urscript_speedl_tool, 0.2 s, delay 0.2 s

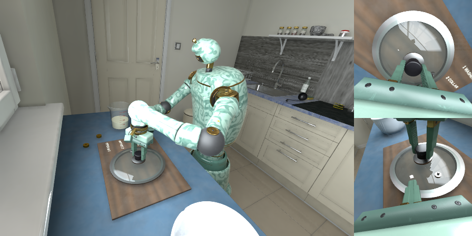R -106 487 682, 27 56 -78, -94 -2 -34, 0. L -114 464 581, 0 100 1, -88 0 48, 39. Base. Camera 526, 5 42 91, 99 -12 0

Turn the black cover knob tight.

speedl(in_tool([0.000, 0.000, 0.000, 0.00, 0.00, 0.00]), a=5) # right
rq_move(255) # right
speedl(in_tool([-0.004, 0.003, 0.000, 0.01, 0.00, 1.92]), a=5) # left
rq_move(187) # left
set_base([0.000, 0.000, 0.00])
